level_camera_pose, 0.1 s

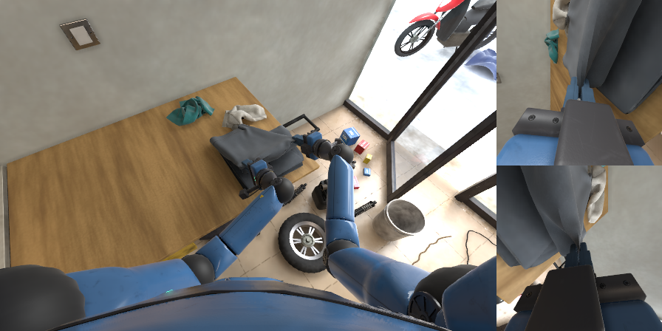R 197 699 577, -46 51 73, -27 -86 43, 6. L -5 699 454, -46 51 73, 27 86 -43, 9. Base. Head 0 57. Camera 1599, 0 84 54, 100 0 0
R549675394454551573473414543006 L499675364454551573527586457009 B500500500 E500500

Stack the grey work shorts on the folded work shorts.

R551678392454550573474413542006 L500678361454549574526587458005
